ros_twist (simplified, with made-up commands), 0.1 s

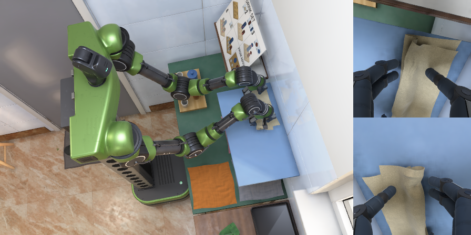R 673 -90 384, 0 0 -100, -100 9 0, 55, tips 0 -36 145, 12 35 146, -12 36 147. L 680 65 383, 0 0 -100, 100 10 0, 45, tips 0 32 146, 12 -31 147, -12 -31 146. Base. Camera 350 -612 1825, -6 40 -91, 98 -16 -13

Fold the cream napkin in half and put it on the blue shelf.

right_twist: {linear: {x: -0.003, y: 0.000, z: -0.007}, angular: {x: 0.00, y: 0.00, z: 0.00}}
right_gripper: {position: 0.055}
right_thumb: {thumb_x: 0.000, thumb_y: 0.000, thumb_z: 0.000}
right_index: {index_x: 0.000, index_y: 0.000, index_z: 0.000}
right_middle: {middle_x: 0.000, middle_y: 0.000, middle_z: 0.000}
left_twist: {linear: {x: -0.001, y: -0.001, z: -0.006}, angular: {x: 0.00, y: 0.00, z: 0.00}}
left_gripper: {position: 0.046}
left_thumb: {thumb_x: 0.000, thumb_y: 0.000, thumb_z: 0.000}
left_index: {index_x: 0.000, index_y: 0.000, index_z: 0.000}
left_middle: {middle_x: 0.000, middle_y: 0.000, middle_z: 0.000}
cmd_vel: {linear: {x: 0.000, y: 0.000}, angular: {z: 0.00}}
